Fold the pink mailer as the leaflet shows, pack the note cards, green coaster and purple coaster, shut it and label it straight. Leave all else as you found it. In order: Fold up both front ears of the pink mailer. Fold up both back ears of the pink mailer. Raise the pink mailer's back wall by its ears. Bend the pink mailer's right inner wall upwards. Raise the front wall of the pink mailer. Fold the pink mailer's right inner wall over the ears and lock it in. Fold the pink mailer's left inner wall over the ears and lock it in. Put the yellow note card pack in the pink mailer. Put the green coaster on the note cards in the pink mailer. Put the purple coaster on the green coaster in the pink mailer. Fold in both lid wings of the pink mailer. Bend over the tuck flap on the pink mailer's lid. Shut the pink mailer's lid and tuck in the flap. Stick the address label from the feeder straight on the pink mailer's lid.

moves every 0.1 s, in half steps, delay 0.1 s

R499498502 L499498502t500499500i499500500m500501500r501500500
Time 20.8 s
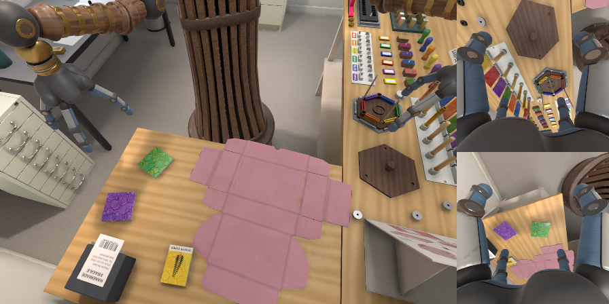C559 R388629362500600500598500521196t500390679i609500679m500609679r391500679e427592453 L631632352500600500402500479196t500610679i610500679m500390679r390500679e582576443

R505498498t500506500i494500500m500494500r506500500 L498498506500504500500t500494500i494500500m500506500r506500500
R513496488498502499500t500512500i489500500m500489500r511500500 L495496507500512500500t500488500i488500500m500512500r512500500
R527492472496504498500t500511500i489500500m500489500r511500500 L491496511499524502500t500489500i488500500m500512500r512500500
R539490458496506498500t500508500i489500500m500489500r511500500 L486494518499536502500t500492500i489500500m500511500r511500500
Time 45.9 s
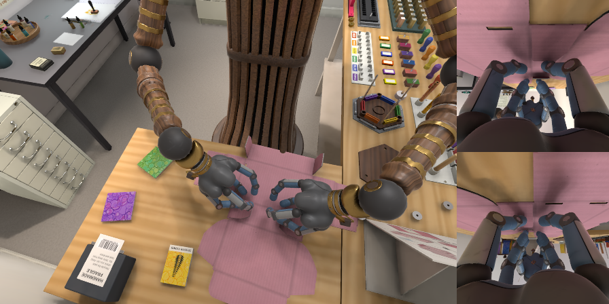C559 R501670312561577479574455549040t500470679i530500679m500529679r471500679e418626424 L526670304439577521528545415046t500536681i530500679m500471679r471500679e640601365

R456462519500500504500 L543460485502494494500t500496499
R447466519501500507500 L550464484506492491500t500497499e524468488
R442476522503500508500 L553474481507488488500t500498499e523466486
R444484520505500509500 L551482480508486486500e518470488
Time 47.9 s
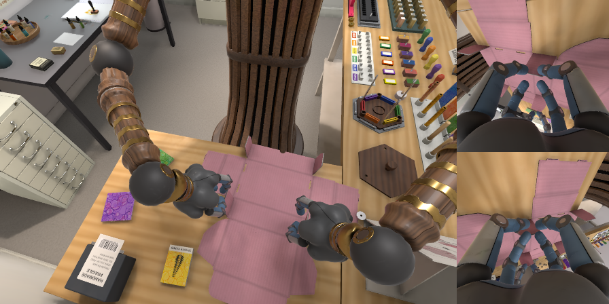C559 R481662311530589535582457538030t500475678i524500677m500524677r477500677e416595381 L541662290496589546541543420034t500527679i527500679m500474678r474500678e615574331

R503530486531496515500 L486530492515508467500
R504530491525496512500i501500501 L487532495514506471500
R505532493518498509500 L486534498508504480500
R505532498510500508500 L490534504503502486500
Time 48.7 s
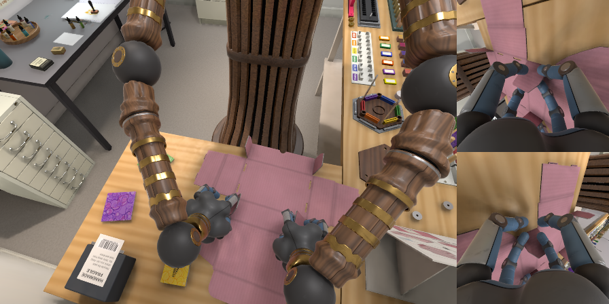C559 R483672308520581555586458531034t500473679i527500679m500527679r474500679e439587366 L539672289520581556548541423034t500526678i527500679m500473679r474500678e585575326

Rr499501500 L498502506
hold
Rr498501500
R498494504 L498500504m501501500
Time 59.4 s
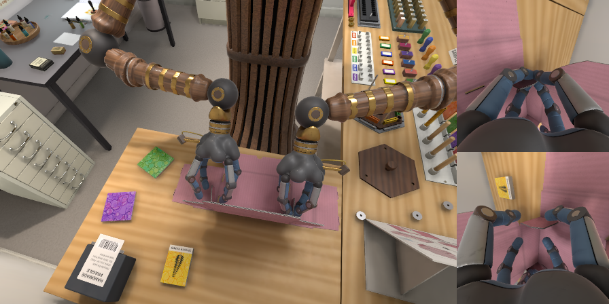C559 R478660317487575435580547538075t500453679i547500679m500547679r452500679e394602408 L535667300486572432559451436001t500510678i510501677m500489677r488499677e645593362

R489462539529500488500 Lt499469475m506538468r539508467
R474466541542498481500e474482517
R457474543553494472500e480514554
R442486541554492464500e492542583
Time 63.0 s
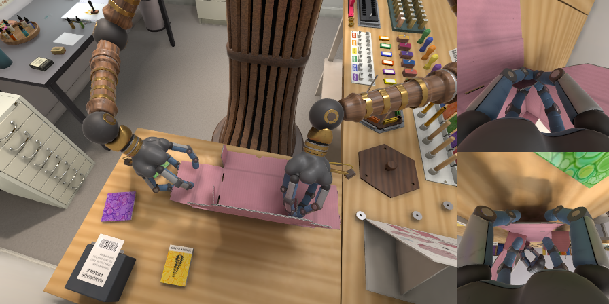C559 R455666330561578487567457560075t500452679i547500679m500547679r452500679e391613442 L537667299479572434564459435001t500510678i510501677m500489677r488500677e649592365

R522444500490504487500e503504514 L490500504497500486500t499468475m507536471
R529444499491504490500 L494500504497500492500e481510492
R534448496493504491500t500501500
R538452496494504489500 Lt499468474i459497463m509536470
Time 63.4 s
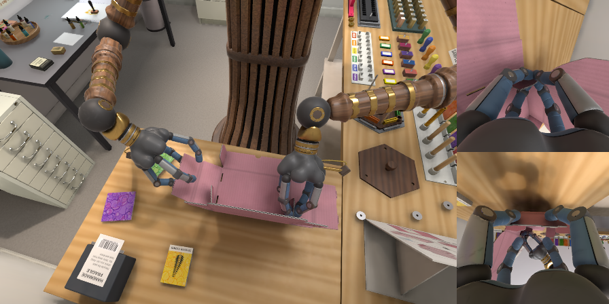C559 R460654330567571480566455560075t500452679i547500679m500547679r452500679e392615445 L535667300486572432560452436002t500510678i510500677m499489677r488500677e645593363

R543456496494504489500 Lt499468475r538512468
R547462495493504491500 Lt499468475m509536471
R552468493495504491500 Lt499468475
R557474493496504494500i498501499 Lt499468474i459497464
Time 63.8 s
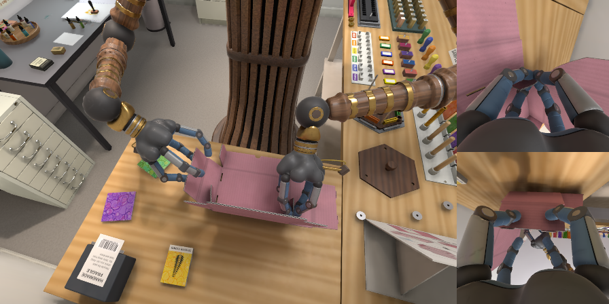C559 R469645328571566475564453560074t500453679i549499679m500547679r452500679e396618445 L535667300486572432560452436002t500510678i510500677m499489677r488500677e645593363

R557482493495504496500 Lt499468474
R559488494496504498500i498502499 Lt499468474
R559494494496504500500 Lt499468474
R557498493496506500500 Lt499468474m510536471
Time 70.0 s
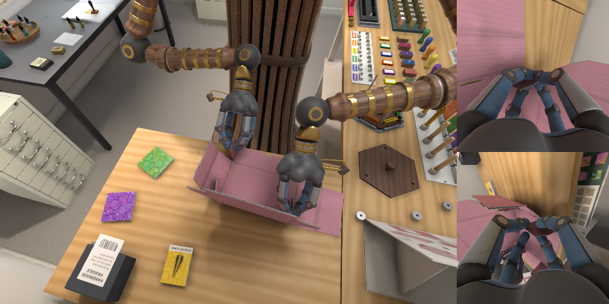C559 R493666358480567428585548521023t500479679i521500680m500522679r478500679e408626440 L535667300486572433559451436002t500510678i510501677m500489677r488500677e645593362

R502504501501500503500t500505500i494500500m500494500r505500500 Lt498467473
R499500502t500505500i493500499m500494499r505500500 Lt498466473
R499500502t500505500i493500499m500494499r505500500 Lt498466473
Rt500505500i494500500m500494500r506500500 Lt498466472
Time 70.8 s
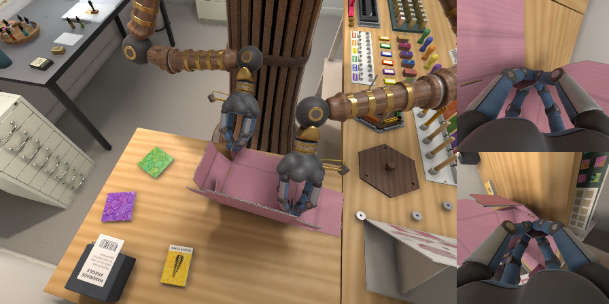C559 R494667358479567429585549521006t500488679i511500680m499513679r487501679e409626439 L535667300486572432559451436002t500510678i510501677m500489677r488500677e645593362

Rt500531475i454500459m501455460r543499462 Lt498466473i460496466
Rt500530476m501456462r542499463 Lt497466473
R498498499504500500500t500529477i456500461m502457463r541499465 Lt497466473m513533474
R497496497512500498500 Lt497466473
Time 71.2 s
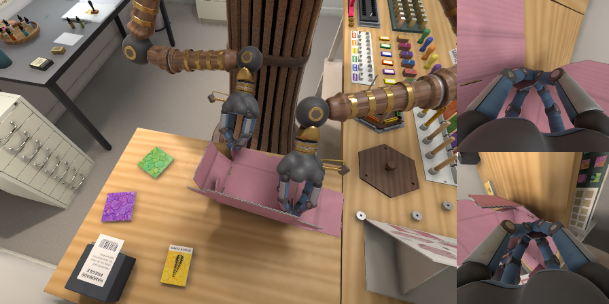C559 R494667358479568430585548522002t500490677i510500678m499511678r489501677e409626440 L535667300486572432559451436002t500510678i510501677m500489677r488500677e645593362

R496492488521500496500t500529478 Lt497466473
R496488479535498493500e531518508 Lt497466472
R493488474545498490500e551528508 Lt497466472
R492490471545500490500e569532500 Lt497466472
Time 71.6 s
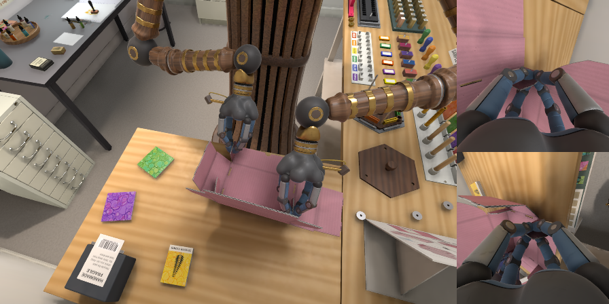C559 R493666354483584448587538533002t500490677i510500678m499511678r489501677e416630441 L535667300486572432559451436002t500510678i510501677m500489677r488500677e645593362

R494492472543500489500e579532491 Lt497466472
R493496474537500489500e578528489 Lt497466472
R494498478532500489500 Lt497466472r537516468
R493500480532500491500 Lt497466472
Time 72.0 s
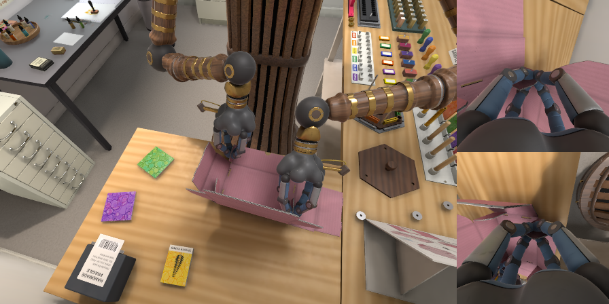C559 R492665349490596474589520542002t500490677i510499678m499511678r489501677e432636438 L535667300486572432559451436002t500510678i510501677m500489677r488500677e645593362

R492506482530500491500e536500459 Lt497466472
R492508482530502491500e486478434 Lt497466472
R491510479531502489500i456502461r540497466e455460415 Lt497466472
R488516471535500488500e454454410 Lt497466472
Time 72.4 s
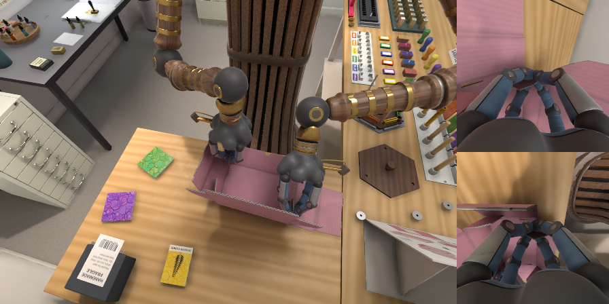C559 R490665346497600497590504544002t500490677i510499678m499511678r489501677e432632425 L535667300486572432559451436002t500510678i510501677m500489677r488500677e645593362

R486524466536500486500e466454415 Lt497466472
R486532464529502488500i456500461m501457463r541499465e470458430 Lt497466472
R488538467519502490500e474464448 Lt497466472
R490536477509502495500e478476469 Lt497466472
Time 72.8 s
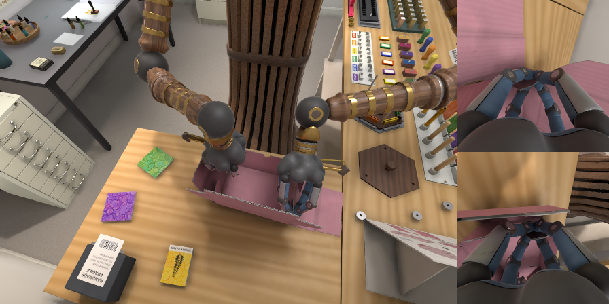C559 R488669339506598519589486544001t500490677i509499678m499511677r489501677e425622408 L535667300486572432559451436002t500510678i510501677m500489677r488500677e645593362

R493532486e484486487 Lt497466472m514533474
Lt497466472
Rt500529477i457501462r541499464 Lt497466472
Rm501459464 Lt497466472
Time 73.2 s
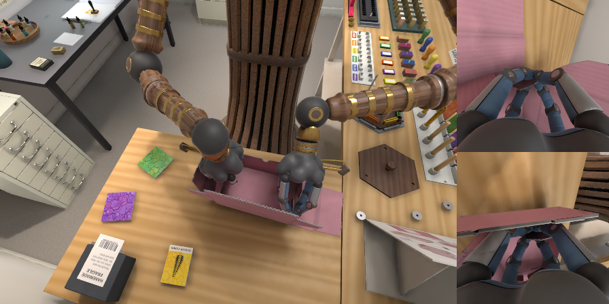C559 R487671337507597521589484543001t500490677i509499678m499510677r489501677e423620406 L535667300486572432559451436002t500510678i510501677m500489677r488500677e645593362

Lt497466472
Lt497466472
R497514501e491498501 L501502503496502500500t497466472
R498516499e486492497 L504504506490502503500t497466472
R496520498e484490496 L507506509485504505500t497466472
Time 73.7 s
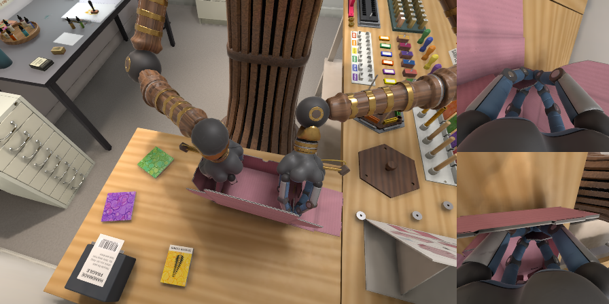C559 R487672337507597521589484543001t500490677i509499678m499510677r489501677e422619405 L535667300485570430559450437002t500510678i510501677m500489677r488500677e646594364

R496520498e484490496 L506508511481506503500t497466472
R498520499e484490496 L507508509484506502500t497466472
R498518499e486492497 L504506506490504503500t497466472
Re491496501 L503504503t497466472
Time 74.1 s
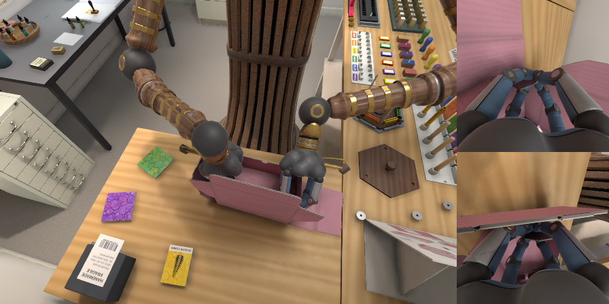C559 R487673336507597521589484543001t500490677i509499678m498510677r489501677e420617403 L536668301480562424558445440002t500510678i510501677m500489677r488500677e649595368

L501504503497500501500t497466472
Lt497466472
Lt497466472
L500502500t497466472
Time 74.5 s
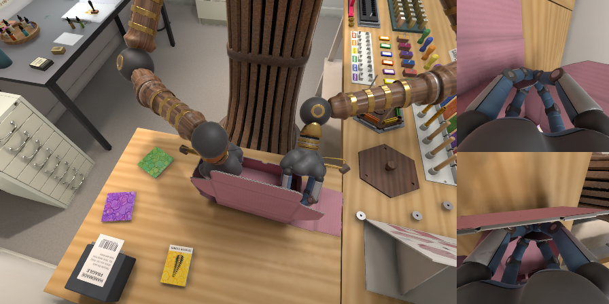C559 R487673336507597521589484543001t500490677i509499678m498510677r489501677e419616403 L536668302479561424558445440002t500510678i510501677m500489677r488500677e649595369

L500502500498500499500t497466471
R498512504m502459465e491496501 L500504500494500500500t497466471
Re486490498 L499506502488498502500t497466471
R498510504e484488496 L499508502483498504500t497466472
Re486490497 L499510502483500504500t497466472
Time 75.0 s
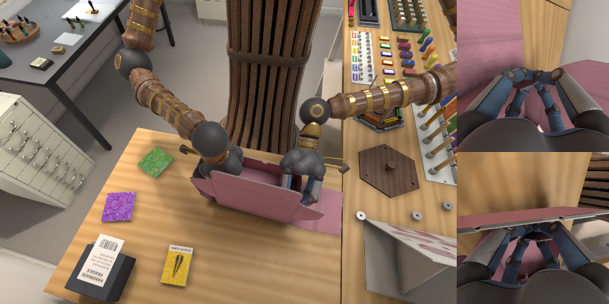C559 R487673336507597521589484543001t500490677i509499678m498510677r489501677e417613401 L536668302479557420559442444002t500510677i510501677m500489677r488500677e649598372

L502510501486500503500t497466472
L501508498486500503500t497466471
Lt500470477i459499464m500541464r541500464
hold
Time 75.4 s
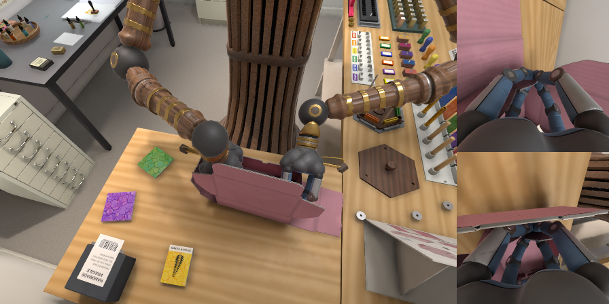C559 R487673336507597521589484543001t500490677i509499678m498510677r489501677e416613401 L536668302478553418559441446002t500510677i510501677m500489677r488500677e650599373

L499508497
hold
Rt500519488i472501480m501473481r527499481
R499510502t500503498i495500497m500495497r505500497e490494498
R499504502t500499500i501500500m500501500r499500500e483486493
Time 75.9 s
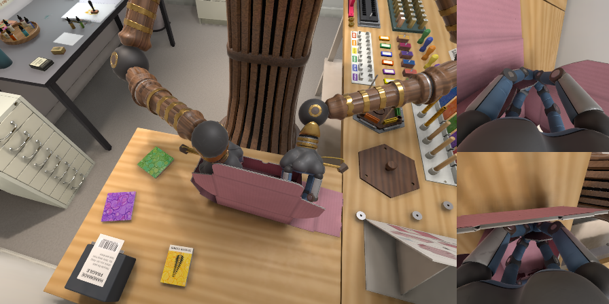C559 R487673336507597521589484543002t500489678i510499678m498510677r488501677e415612400 L536668302478553418559441446001t500510677i510501677m499489677r488499677e650599373

R497496503495500502500t500499500i501500500m500501500e481482492
R497480503492500503500t500494500i507501500m501506500r494499500e475476492
R497460503488500504500t500489500i512501500m501511500r489499500e464466488
R496442505482498501500i512501500e455462493
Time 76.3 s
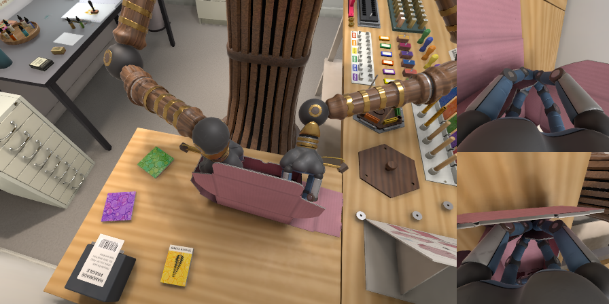C559 R487670336506598517589487544012t500484678i515499678m499515678r484501678e410607398 L536668303478553418559441445001t500510677i510501677m499489677r488499677e650599373

R493430508477498497500i508501500m501507501e455474510
R486424507476500490500e455488531
R475420507477502482500r499499501
R470428505483502478500t500499500
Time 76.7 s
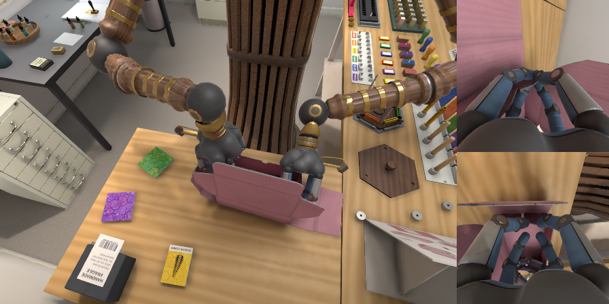C559 R485654337510600500588491546028t500476679i525500678m500524678r475501678e399604405 L536668303478553418559441445001t500510677i510501677m499489677r488499677e650598373

R474448505489500480500
R481470503495500485500
R490488503
hold
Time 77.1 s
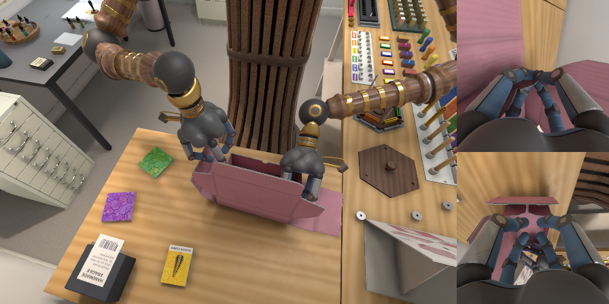C559 R481644337523597492587483546029t500475679i525500678m500524678r475500679e394605413 L536668303478553418559441445001t500510677i510501677m499489677r488499677e650598373

R500500500500500500500
hold
R495500502497500497500t500495501i505500501m500506501r495500500
R483498506490502492500t500489501i511500501m500511501r490500500
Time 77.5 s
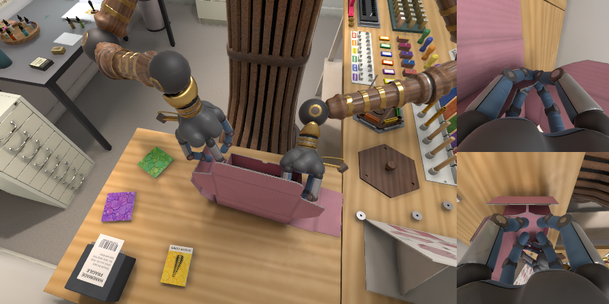C559 R481644337523597492587483546030t500475679i525500678m500524678r475500679e394605414 L536668303478553418559441445001t500510677i510501677m499489677r488499677e650598373

R468498509484504485500t500485500i515500500m500516500r485500500e477518573
R457500511480506479500t500484500i517500500m500517500r483500500e463510595
R450500512479506476500t500488500i513500500m500513500r487500500e456500607
R445502512479506476500t500494500r492500500e454490613
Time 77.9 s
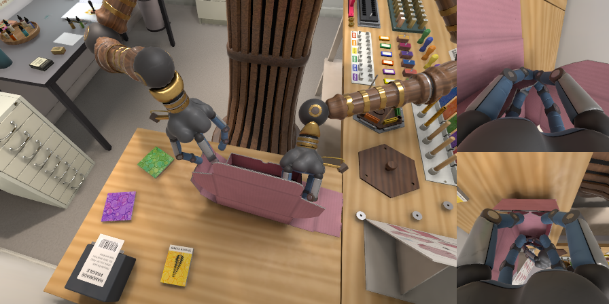C559 R474644338534592480586478546066t500457679i542500679m500542679r458500679e387607434 L536668303478553418559441445001t500510677i510501677m499489677r488499677e650598373

R434510514480504475500e445468614
R422518516482504475500e437448613
R416526515488504478500e453454600
R417532512493502480500e471464577
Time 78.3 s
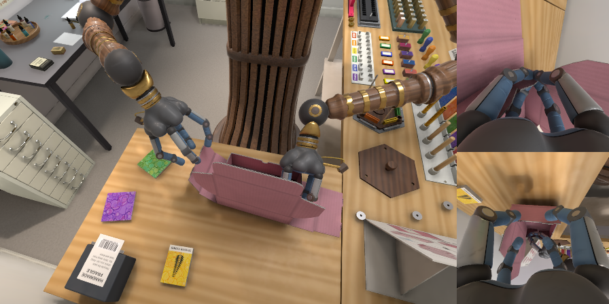C559 R459646340548581466583470547074t500453679i547500679m500547679r453500679e375599458 L536668303478553418559441445001t500510677i510501677m499489677r488499677e650598373

R434526508495500485500e484478550
R457518506497500490500
R481510505
hold
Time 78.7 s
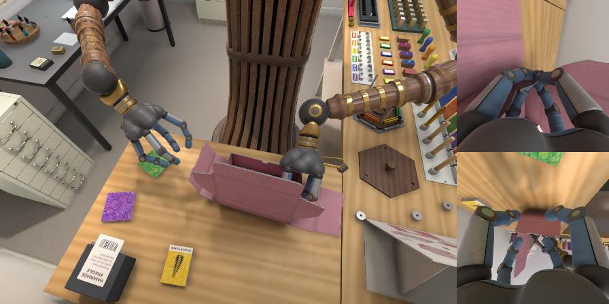C559 R447651342556574463580463547074t500453679i547500679m500547679r453500679e374597466 L536668303478553418559441445001t500510677i510501677m499489677r488499677e650598373

hold
R507510499
R512524498
R516542498
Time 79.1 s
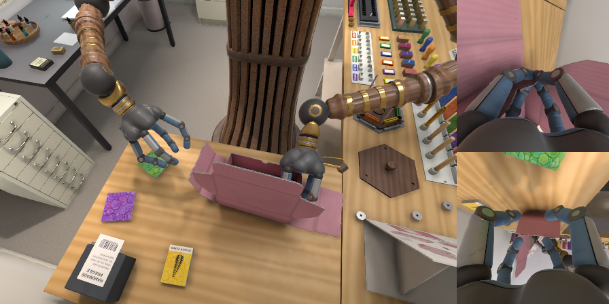C559 R448653342556574463580463547074t500453679i547500679m500547679r453500679e375598466 L536668303478553418559441445001t500510677i510501677m499489677r488499677e650598373

R519554497
R526552493499500497500
R532540489498500495500
R546524488496500490500
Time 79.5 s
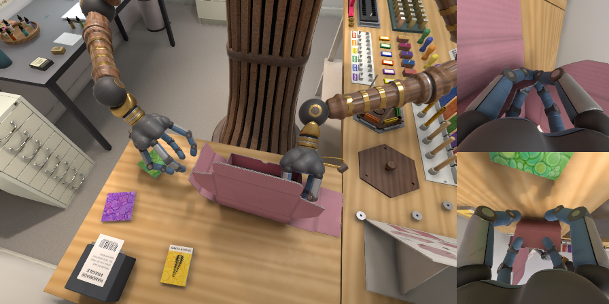C559 R452664340557573463579462548074t500453679i547500679m500547679r453500679e379604464 L536668303478553418559441445001t500510677i510501677m499489677r488499677e650598373

R554508485495500485500
R556496484495500485500 L500508496
R557488482495500487500
R555484481495500491500
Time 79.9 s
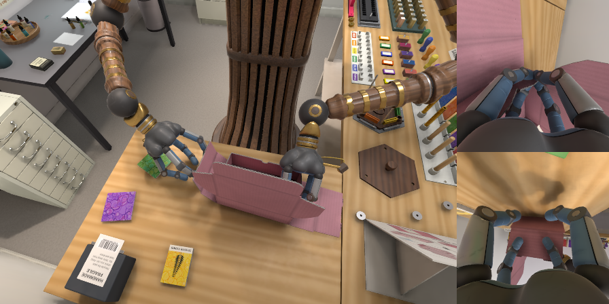C559 R464665337565566461575455549074t500453679i547500679m500547679r453500679e385610462 L536668303478553418559441445001t500510677i510501677m499489677r488499677e650598373

R552484482499500497500m500501500
R546480482503502508500
R542478481505502519500
R542478482507500526500
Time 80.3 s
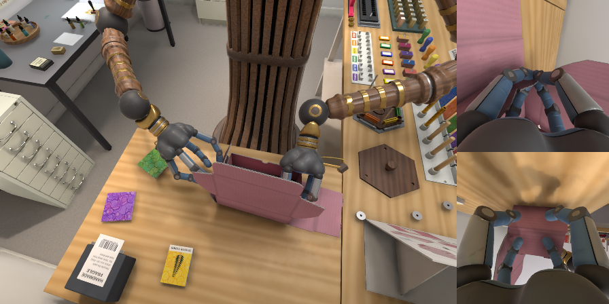C559 R474661332563567461576456549074t500453679i547500679m500546679r453500679e386611453 L536668302478553418559441445001t500510677i510501677m499489677r488499677e650598373

R543480485507502531500
R543484489503506536500
R541488491498510538500m499503501 L498508495
R533496492494510541500
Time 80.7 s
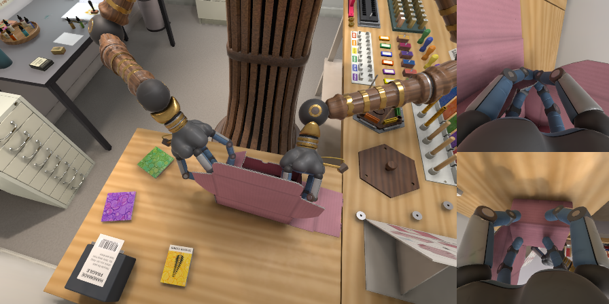C559 R483658329545581463585474546073t500453679i547500679m501545678r453500679e389610436 L536668302478553418559441445001t500510677i510501677m499489677r488499677e650598373

R525504493493510545500m499504501e539510430
R517508494490510546500
R512512496488508545500
R508514497486508546500
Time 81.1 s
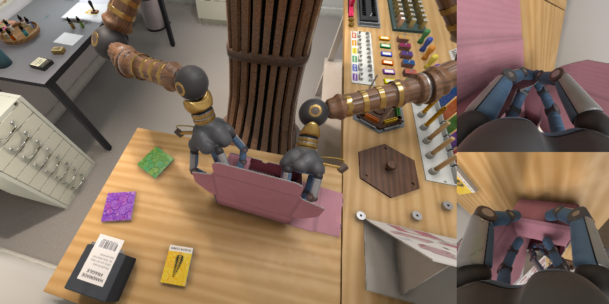C559 R487658327515588455592505540075t500453679i547500679m500547678r453500679e397611421 L536668302478553418559441445001t500510677i510501677m499489677r488499677e650598373

R504514495485506543500
R502516496487504538500m501501501
R496520498490504530500
R491526501497502518500
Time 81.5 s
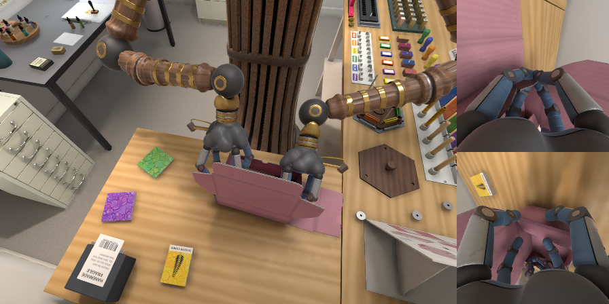C559 R487661326488584447587535535076t500453679i547500679m499549679r453500679e404611410 L536668302478553418559441445001t500510677i510501677m499489677r488499677e650598373

R488532504506500507500m502500501
R485532505513500501500
R483526504514500497500m503501501
R485520505512500496500
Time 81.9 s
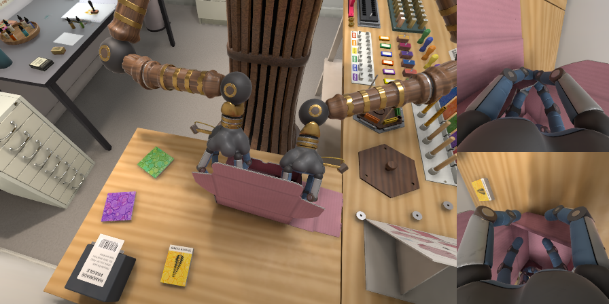C559 R485667326484586451586537536076t500453679i547500679m498548679r453500679e404611411 L536668302478553418559441445001t500510677i510501677m499489677r488499677e650598373

R490512504508500497500m504500500
R497506503504500500500m504499500
Rm505499500
R499500502
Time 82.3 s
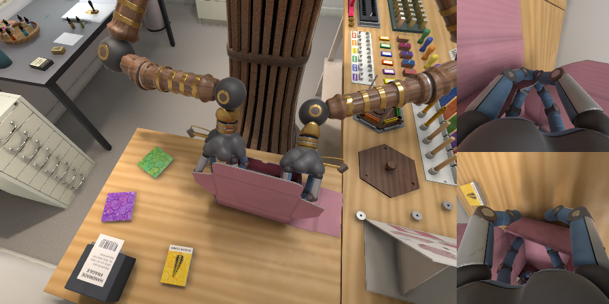C559 R483670327485588455587533537076t500453679i547500679m499548680r453500679e404611411 L536668302478553418559441445001t500510677i510501677m499489677r488499677e650598373

hold
Rm504499499
Rt500505500i496500500m502498499r504500500
R498502504503500499500t500510500i490500500m501498499r510500500
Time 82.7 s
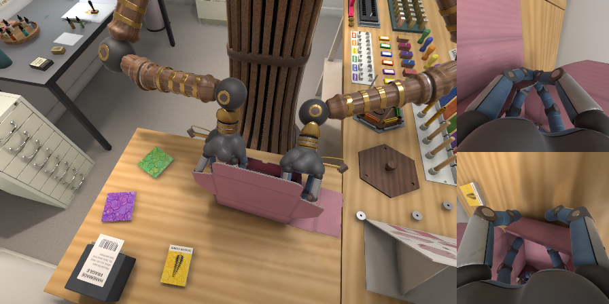C559 R483670327485588455587533537074t500454679i546500679m500548679r454500679e404611411 L536668302478553418559441445001t500510677i510501677m499489677r488499677e650598373

R500504504505500498500t500513500i488500500r512500500
R502506505510500497500t500513500i487500500m501499500r512500500
R502508505514500497500t500513500i487500500r513500500 L499508493
R502510505515500495500t500513499i487500499r513500499 L499506493488498502500
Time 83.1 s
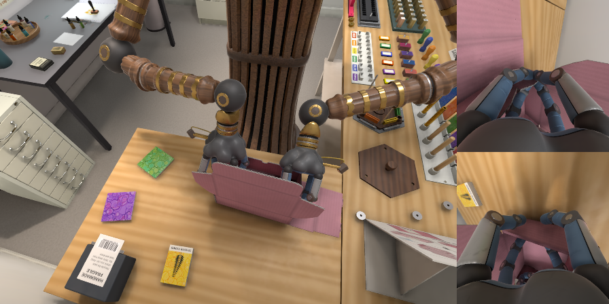C559 R484671328487591462587529539056t500471679i531500679m499547679r466500680e405612410 L536668302477553418559441445001t500510677i510501677m499489677r488499677e650598373

R502510505515500495500t500513499i487500499r500500499
R502508505512500496500t500506500i489500500 L499506493
R500506504510500497500t500499500i495500500
R500504504t500503498i498500498m500497499r506500498
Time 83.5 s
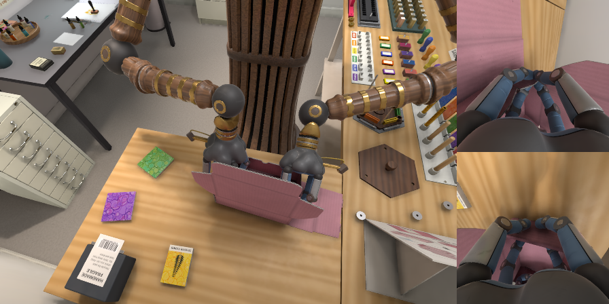C559 R485673329490595470588523542048t500480680i519499679m500547679r465500679e406612409 L536668302477553418559440445001t500510677i510501677m499489677r488499677e650598373

Rt500517491i482501488m500477492r526500488
Rt500528483i467502476m500461482r542500476
Rt500532478i460502468m502457476r548498467
Rt500530478i463502470m506468482r543494470
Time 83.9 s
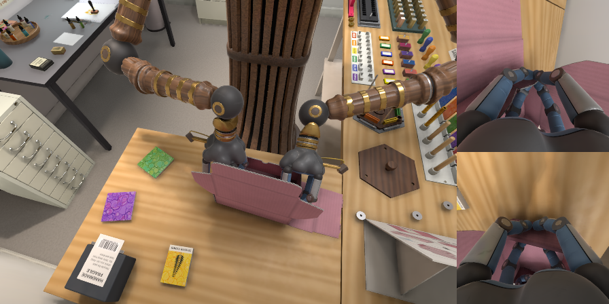C559 R484673329490595470588522541012t500489675i510499673m496521669r482505672e406612410 L536668302477553418558440445001t500510677i510501677m499489677r488499677e650598373

Rt500527481i466501473m506487494r530492480
Rt500526481m506490496r528490481
Rt500527480i466500472m507490496
Rt500527479i465500471r528488480
